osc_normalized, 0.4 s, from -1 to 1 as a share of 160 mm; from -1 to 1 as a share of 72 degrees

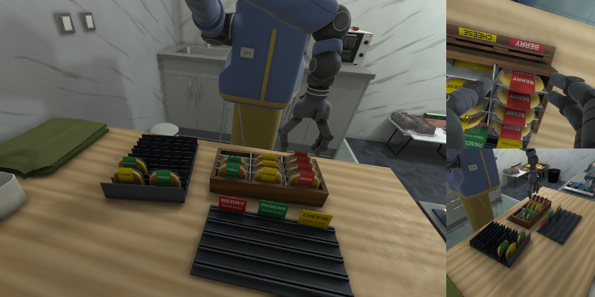R 533 247 120, 2 2 -100, -32 95 1, 86, tips 0 -55 177, 15 53 178, -15 54 178. Base. Camera 1167 160 503, -79 -23 -57, -31 95 5

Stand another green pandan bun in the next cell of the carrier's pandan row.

[0.186, -0.405, 0.179, 0.002, -0.001, 0.011, -0.13, 0.000, 0.000, 0.000, 0.000, 0.000, 0.000, 0.000, 0.000, 0.000, 0.000, 0.000, 0.000]
